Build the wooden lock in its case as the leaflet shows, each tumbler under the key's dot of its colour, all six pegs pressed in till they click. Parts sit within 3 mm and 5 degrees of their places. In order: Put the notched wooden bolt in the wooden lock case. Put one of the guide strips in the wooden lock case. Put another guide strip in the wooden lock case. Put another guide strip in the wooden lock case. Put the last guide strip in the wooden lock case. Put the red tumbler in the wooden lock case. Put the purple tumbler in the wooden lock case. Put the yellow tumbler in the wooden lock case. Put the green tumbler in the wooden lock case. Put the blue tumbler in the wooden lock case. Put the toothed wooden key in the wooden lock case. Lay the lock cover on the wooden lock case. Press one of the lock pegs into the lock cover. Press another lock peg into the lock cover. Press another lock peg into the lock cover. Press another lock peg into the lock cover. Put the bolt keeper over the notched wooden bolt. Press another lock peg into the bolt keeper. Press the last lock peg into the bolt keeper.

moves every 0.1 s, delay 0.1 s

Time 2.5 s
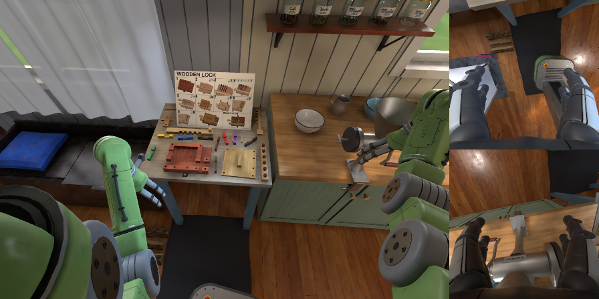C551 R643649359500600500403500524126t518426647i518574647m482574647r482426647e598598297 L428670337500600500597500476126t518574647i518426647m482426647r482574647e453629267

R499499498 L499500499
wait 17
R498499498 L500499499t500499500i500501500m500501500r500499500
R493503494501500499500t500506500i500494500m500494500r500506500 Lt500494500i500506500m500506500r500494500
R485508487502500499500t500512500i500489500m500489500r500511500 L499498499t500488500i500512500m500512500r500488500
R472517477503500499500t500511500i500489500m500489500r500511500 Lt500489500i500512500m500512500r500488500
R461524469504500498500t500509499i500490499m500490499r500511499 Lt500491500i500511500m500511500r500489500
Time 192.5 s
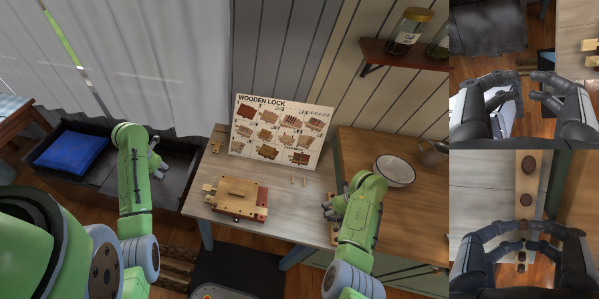C551 R611701329500600500599500485011t519486629i518513630m482506626r482493626e571635263 L435667359496598517593509465015t518515631i518484630m482484631r482516631e453624275

R499490499t500514492i500478486m500486492r500513493
R498480499t500513494i500479488m500488494r500512495
R492466499t499511494i500481489m500490495r500510495
R482459499500501500500t499509495i500483491m500492496r500508496
R462472498t500507496i500487493m500495497r500504498
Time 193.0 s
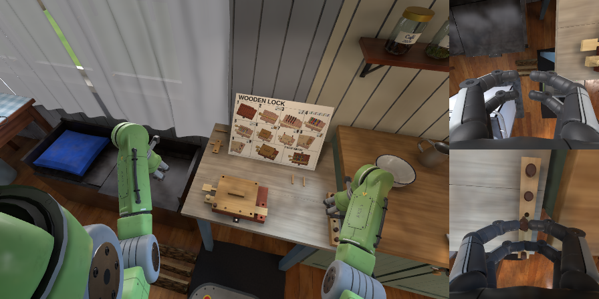C551 R608690329501600501599499485010t518487630i518513631m482506627r482494627e570634262 L435667359496598517593510465015t518515631i518484630m482484631r482516631e453624275

R443490498499502501500t500505498i500490495m500498499r500501500
R435499497499502501500t500503498i500492496m500500501r500499500
R434500497500502501500t500503499i500493497m500501501r500498501
R434500497500502501500t500502499i500494497m500502501r500498501
R434500497500502501500i500495497
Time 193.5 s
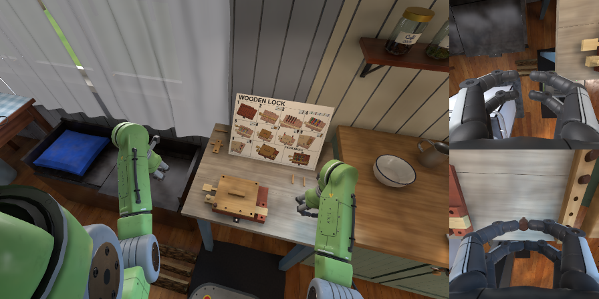C551 R578685328501600501598499481011t518486631i518513631m482507628r482492628e560636255 L436667359496598517593509465015t518515631i518484630m482484631r482516631e454624275

R435500497500502501500i500495498
R435500497i500495497
R435501497499502501500t500504498i500494497m500499499r500501500
R437501497i500493497
R446503497500502501500t500505498m500498499
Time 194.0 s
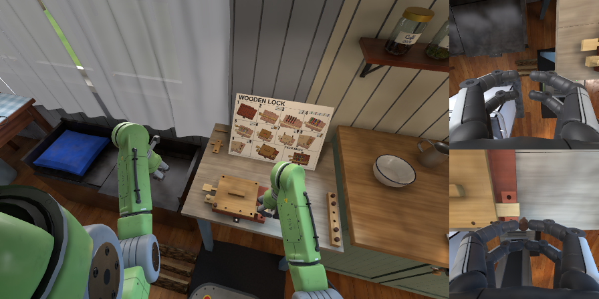C551 R540686327501600500597499478011t518486631i518513631m482508628r482492628e551637252 L436667360496598517593509465015t518515631i518484630m482484631r482516631e454624275

R458505497i500493496r500501499
R475509498
R490511499t500504498
R498508499
hold
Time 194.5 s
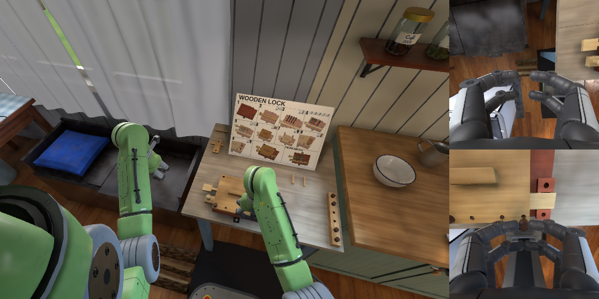C551 R528690327501600500597499476011t518486631i518513631m482507628r482492628e548638253 L436667359497598517593509465015t518515631i518484630m482484631r482516631e454624275

R501499499501500501500i500494497m500501500
hold
hold
Rm500499500
hold
Ri500493496
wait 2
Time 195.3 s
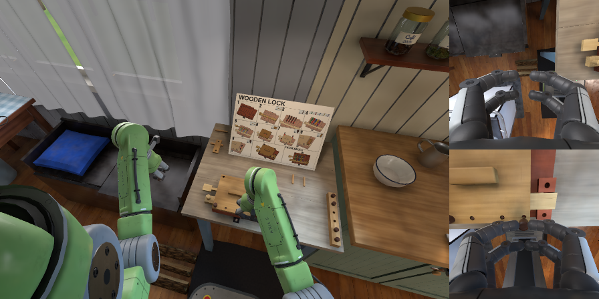C551 R528690327500600500597500476011t518486631i518513631m482507628r482492628e548639253 L436667359497598517593509465015t518515631i518484630m482484631r482516631e454624275

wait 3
R501500499
hold
hold
Ri499494497
hold
R501501498500500501500
R501504498501500503500
R501506499
R501507499t500506496i499491495m500497498r500503499
R501507499t500512493i499483490m500489493r500511494
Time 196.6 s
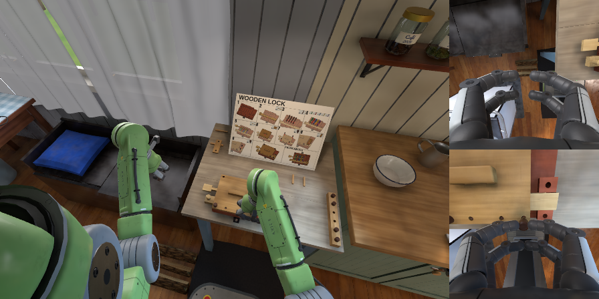C551 R528692327497600501597503476011t518486631i518513631m482507628r482492628e549640252 L436667359497598517593509465015t518515631i518484630m482484631r482516631e454624275

R500507499t500517488i499474482m500481486r500519487
R500507498t500518487i499472479m500480484r500520485
R500507498t500520487i499471479m500479484r500520485
R500507499m500479485
R500508498i499470479
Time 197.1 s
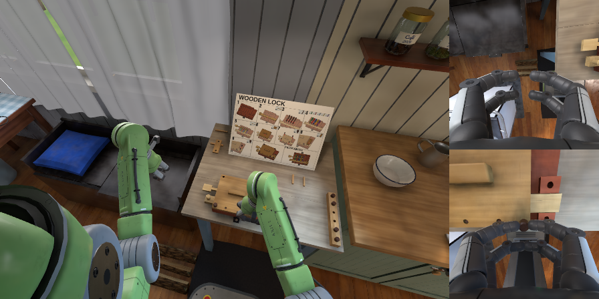C551 R528695327497600502597503476010t518487630i518513630m482506627r482495627e549640252 L436667360497598517593509465015t518515631i518484630m482484631r482516631e454624276

R500511497
R501513497
R501512498
R501509498
R501510498
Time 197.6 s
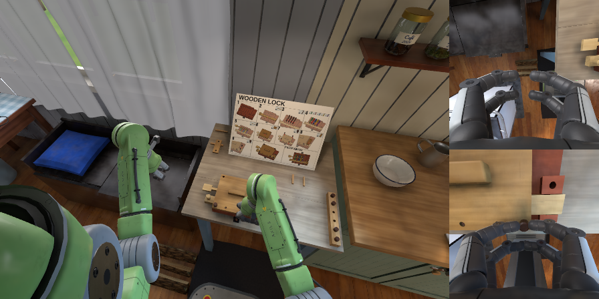C551 R528698328497600502597503476010t518487630i518514630m482505628r482494627e549641252 L436667360497598517593509465015t518515631i518484630m482484631r482516631e454624276

R501509498
R501505498
R501501498
R501499498
R501497498
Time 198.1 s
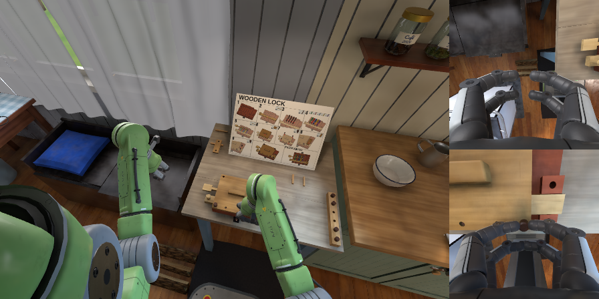C551 R528697327498600502597503476010t518487630i518513630m482505628r482494627e549641251 L436667360497598517593509465015t518515631i518484630m482484631r482516631e454624276

R501497498
hold
hold
hold
hold
Rt501511493i500483490m500489493r500511493
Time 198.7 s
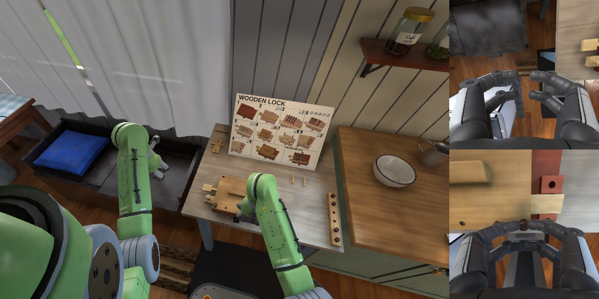C551 R528697326498600501597503477010t517487631i518513632m482505628r482494627e549641251 L436667359497598517593509465015t518515631i518484630m482484631r482516631e454624275

Rt500499500i500499500m500499500r500501500
Ri500501500m500501500r500499500
Rt500498500i500502500
Rt500498499i500502499m500502499r500498499
Rt500498499i500502499m500502499r500498499
Rt500493500i500506499m500510501r500491501
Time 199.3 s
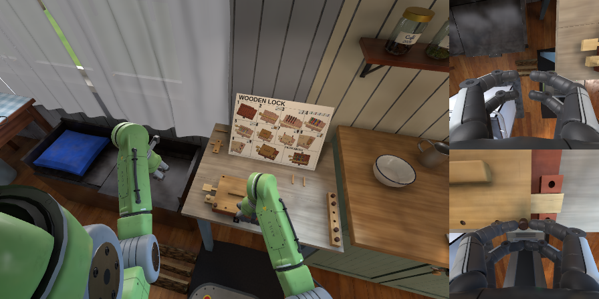C551 R528697326497600501597503476015t518484632i518515632m482507628r482492628e549641251 L436667359497598517593509465015t518515631i518484630m482484631r482516631e454624275

Rt500496499i500505499m500511502r500490502
Rt501498500r500491503
Rt501501499
Rm500503501
hold
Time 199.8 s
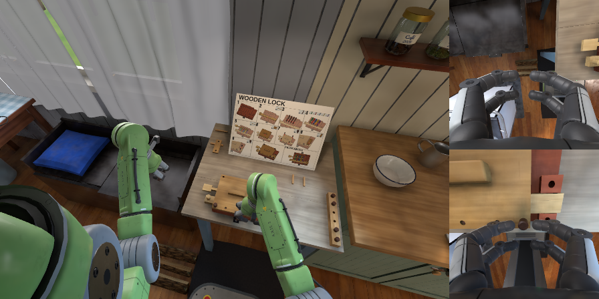C551 R528697326497600501597503476024t518480631i518520631m482518630r482482630e549641251 L436667359497598517593509465015t518515631i518484630m482484631r482516631e454624275

R500496499i500499500
R500489499500500499500
R500481499r500499500
R500474500499500499500
R501474500499500498500
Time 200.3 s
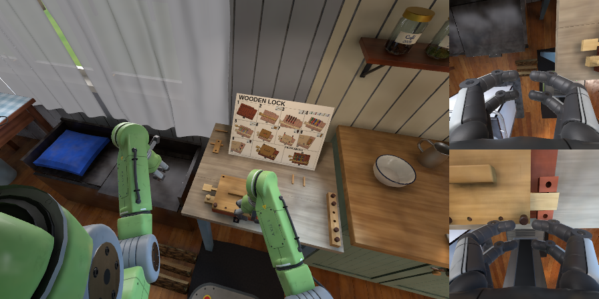C551 R528691326498600501597502477023t519480630i518519631m482519630r482481630e549640252 L436667359497598517593509465015t518515631i518484630m482484631r482516631e454624275

R501481499
R500490499
R500496499499500500500
hold
hold
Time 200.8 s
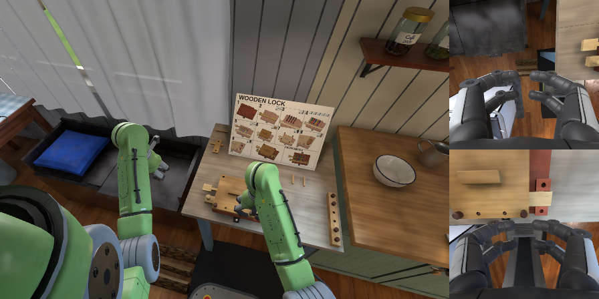C551 R528684326500600500597500476023t519480630i518519631m482519630r482480630e548637254 L436667360497598517593509465015t518515631i518484630m482484631r482516631e454624275

hold
B503500499
B513499496
B526497491
B537496488
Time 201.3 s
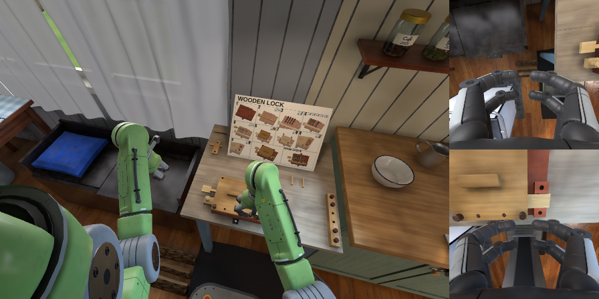C551 R528683328500600500597500476023t519480630i518519631m482519630r482480630e549637255 L436667361497598518593509465015t518515631i518484630m482484631r482516631e454624277

B542495486
B543495486
B537496487
B527497491
B513498495
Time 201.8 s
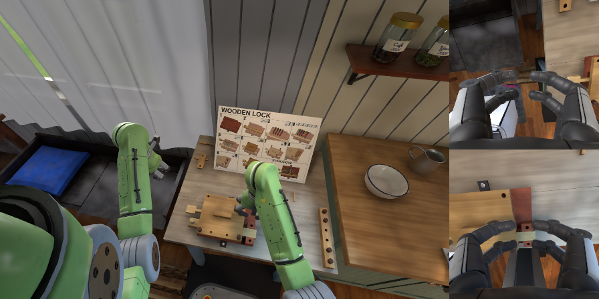C552 R527685325500600499597500476023t519480630i518519631m482519630r482480630e547637250 L435668358496599516593509465015t518515631i518484630m482484631r482516631e453624272

R498496493
hold
hold
hold
hold
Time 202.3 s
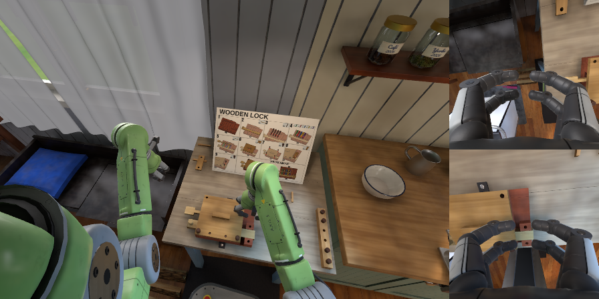C551 R528683327500600500597500476023t519480630i518519631m482519630r482480630e549637255 L436667360497598518593509465015t518515631i518484630m482484631r482516631e454624277

hold
hold
hold
hold
R509500497i500501500
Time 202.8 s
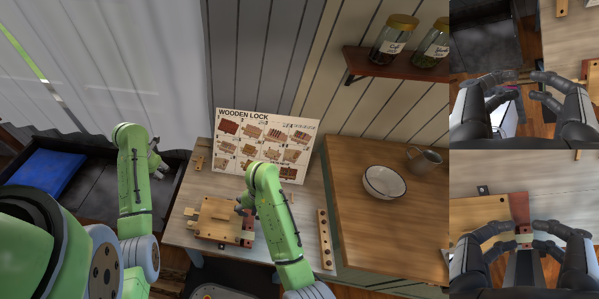C551 R528684326500600500597500476023t519480630i518519631m482519630r482480630e548637253 L435667359496598517593509465015t518515631i518484630m482484631r482516631e454624275

R521502498500499500500
R538504496500497500500
R553506494500496500500
R561506492500497500500
R564506491500497499500
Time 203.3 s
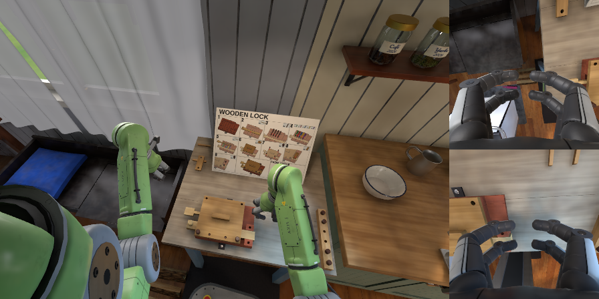C551 R550686324499600499598501481024t519480630i518520631m482519630r482480630e553637248 L436668359497598517593509465015t518515631i518484630m482484631r482516631e454624275

R565507491501496499500
R565507491500496499500
R565507492500496499500
R562507494500496499500
R554507493500496499500
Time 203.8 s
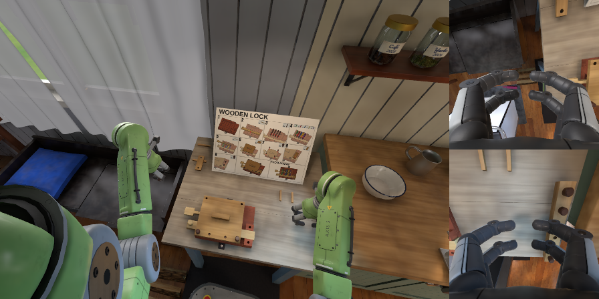C551 R584690321499600500599501488024t519480630i518520631m482519630r482480630e559637249 L436667360497598517593509465015t518515631i518484630m482484631r482516631e454624276

R544506494
R527507496
R512508498500499498500
R504506499
hold
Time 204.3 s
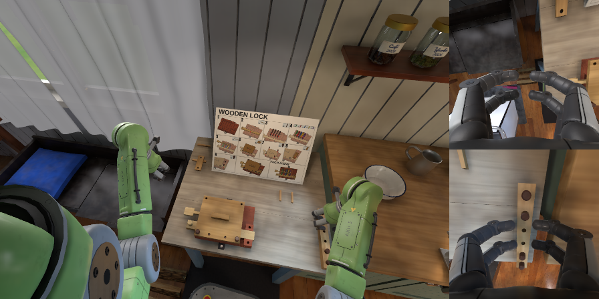C551 R597694319500600500600500491024t519480630i518520631m482519630r482480630e562637251 L435667359496598517593509465015t518515631i518484630m482484631r482516631e453624275

hold
hold
hold
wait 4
R499499500
hold
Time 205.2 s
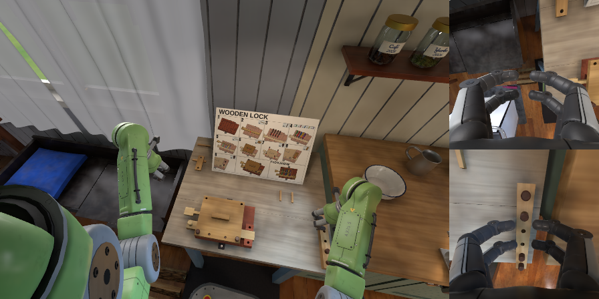C551 R598694319500600500600500491024t519480630i518520631m482519630r482480630e562637251 L435667359496598517593509465015t518515631i518484630m482484631r482516631e454624275

hold
hold
R501507500
R501514501501500501500
R501515501
R500512500t500503500i500497500m500498500r500502500
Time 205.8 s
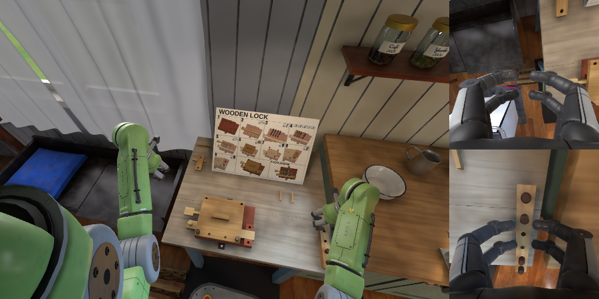C551 R598697320500600500600500491024t519480630i518520631m482519630r482480630e562638251 L435667360496598517593509465015t518515631i518484630m482484631r482516631e454624275

R499507499t500505500i500495500m500495500r500505500
Ri500495500
Rt500504500i500495500m500495500r500505500
Ri500495500m500495500r500505500
Rt500503500i500499500
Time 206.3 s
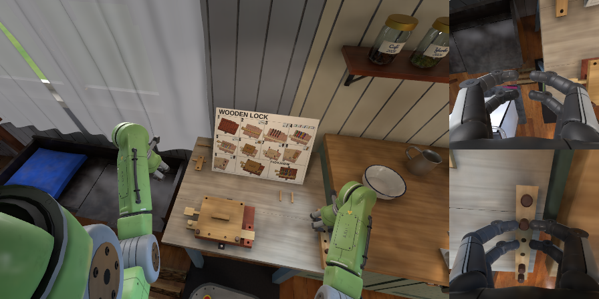C551 R598701320499600501600501491014t519485630i518515631m482514630r482486630e562638251 L435667359496598517593509465015t518515631i518484630m482484631r482516631e454624275

Rt500504497i500490494m500491495r500509495
Rt500511492i500480486m500483488r500517488
R500498499t500514490i500476483m500480485r500520485
R500492499t500511492i500479486m500488492r500512492
R499482499t500512494i500478488m500488494r500512494
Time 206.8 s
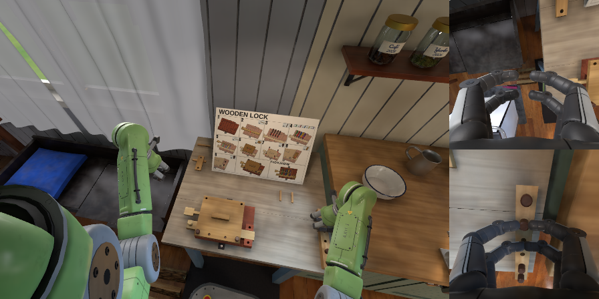C551 R598701320499600501600501491011t519487629i518514630m482506626r482494626e562638251 L435667359496598517593509465015t518515631i518484630m482484631r482516631e453624275

R496468500t499511494i500480489m500490495r500511495
R488459502t499509495i500482490m500491496r500509496
R468471505t499508496i500485491m500494497r500506497
R448488509499501500500t500506498i500489494m500497499r500503499
R440497512t500504498i500491495m500499500r500501500
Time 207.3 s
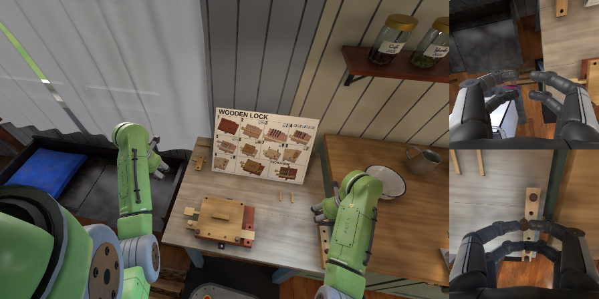C551 R591686321500600501600500491010t518487630i518513631m482506627r482494627e560635251 L435667359496598517593510465015t518515631i518484630m482484631r482516631e453624275

R439499512500501501500t501503499i500493497m500501501r500499501
R439499512500502501500t500502499i500494497m500502501r500498501
R439499511t500502499i500496498m500502501r500498501
R439500511500501501500t500502499m500502501r500498501
R439500511
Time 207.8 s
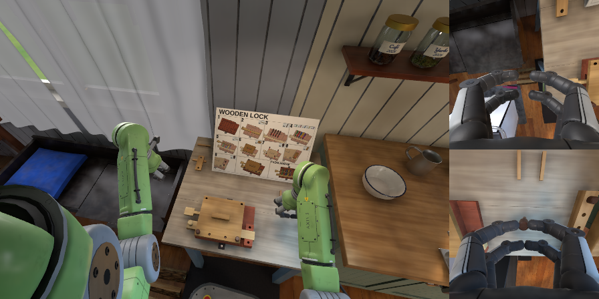C551 R559685328501600500599499488011t518486631i518513631m482508629r482492629e554636252 L436667360496598517593509465015t518515631i518484630m482484631r482516631e454624275

R439499511501502501500r500499500
R439499511t500503498i500495497r500500499
R439499511500501502500m500499499r500501499
R440499512500501502500t500504498i500494497m500498499r500502499
R439499511500502501500t500505498i500493496m500497499r500503499
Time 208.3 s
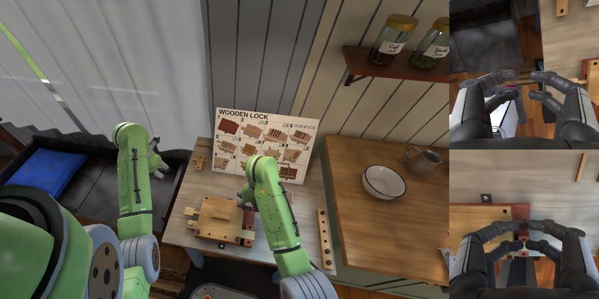C551 R526685334500600500599500486011t518485631i518513631m482509629r482491629e546635261 L436667359496598517593510465015t518515631i518484630m482484631r482516631e454624275

R439499511t500506497i500492495m500497498r500503498
R440499511501501501500i500492496
R443499510t500504498m500499499r500501499
R453502508501501502500i500493496
R464505506
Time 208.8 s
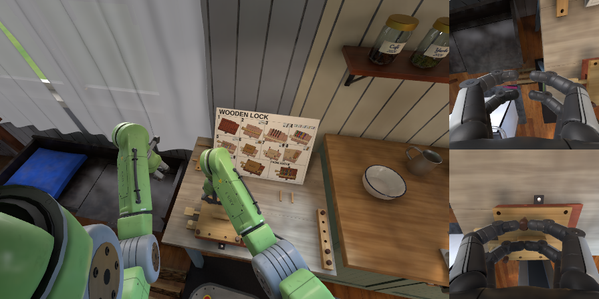C551 R494685340501600500599499484011t518486631i518513631m482507628r482493628e531629273 L436667359496598517593509465015t518515631i518484630m482484631r482516631e454624275

R480508503501501501500i500494497m500500501r500500501
R493509501t500503498
R499506499
R500501499
Ri500495498m500501500r500499500
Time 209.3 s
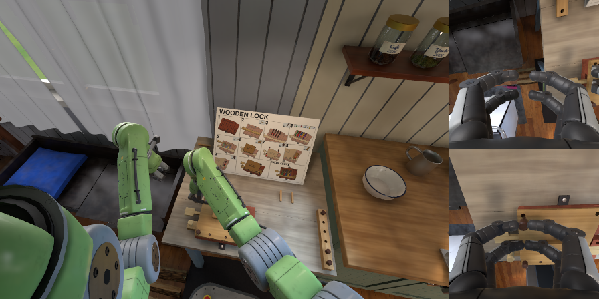C551 R484689342500600500598500482011t518486631i518513631m482507629r482493629e526627277 L436667359496598517593509465015t518515631i518484630m482484631r482516631e454624275

Rt500503499
hold
hold
Rt500504498i499494497m500499500r500501500
hold
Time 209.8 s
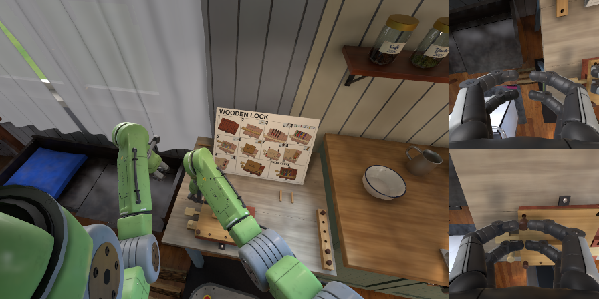C551 R483689343500600501598500482011t518485631i518513631m482508629r482492629e526627277 L436667359497598517593509465015t518515631i518484630m482484631r482516631e454624275

hold
hold
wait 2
R502499499t500503498i499495497m500501500r500499500
hold
hold
